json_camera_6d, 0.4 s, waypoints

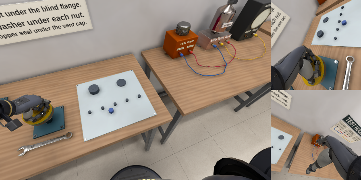R 215 -255 320, 0 61 79, -17 -78 60, 96, tips 15 -12 123, 21 106 124, 4 106 125, -13 107 122, -28 104 102. L -404 103 551, -10 58 81, -37 73 -57, 8, tips 17 -28 106, 18 -59 108, 6 -44 74, -10 -40 66, -21 -39 60. Camera 607, 0 -61 -79
{"right": {"position": [0.215, -0.255, 0.320], "rotation": [-0.985, 0.135, -0.104, -0.170, -0.780, 0.602], "gripper": 0.096, "thumb": [0.015, -0.012, 0.123], "index": [0.021, 0.106, 0.124], "middle": [0.004, 0.106, 0.125], "ring": [-0.013, 0.107, 0.122], "little": [-0.028, 0.104, 0.102]}, "left": {"position": [-0.404, 0.103, 0.551], "rotation": [0.923, 0.358, -0.144, -0.373, 0.734, -0.567], "gripper": 0.008, "thumb": [0.017, -0.028, 0.106], "index": [0.018, -0.059, 0.108], "middle": [0.006, -0.044, 0.074], "ring": [-0.010, -0.040, 0.066], "little": [-0.021, -0.039, 0.060]}}

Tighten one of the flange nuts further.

{"right": {"position": [0.215, -0.255, 0.320], "rotation": [-0.985, 0.135, -0.104, -0.171, -0.780, 0.602], "gripper": 0.096, "thumb": [0.015, -0.012, 0.123], "index": [0.021, 0.106, 0.124], "middle": [0.004, 0.106, 0.125], "ring": [-0.013, 0.107, 0.122], "little": [-0.028, 0.104, 0.102]}, "left": {"position": [-0.404, 0.103, 0.550], "rotation": [0.923, 0.358, -0.144, -0.373, 0.735, -0.566], "gripper": 0.000, "thumb": [0.020, -0.047, 0.098], "index": [0.022, -0.041, 0.096], "middle": [0.006, -0.044, 0.069], "ring": [-0.010, -0.040, 0.062], "little": [-0.020, -0.039, 0.056]}}
